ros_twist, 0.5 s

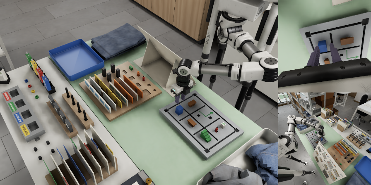R 617 -38 110, 0 0 -100, -97 26 0, 30. Base. Camera 1493 402 1138, -54 -45 -71, -64 77 0

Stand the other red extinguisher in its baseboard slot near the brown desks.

twist: {linear: {x: -0.012, y: -0.231, z: -0.001}, angular: {x: 0.01, y: 0.00, z: 0.02}}
gripper: {position: 0.030}
cmd_vel: {linear: {x: 0.000, y: 0.000}, angular: {z: 0.000}}
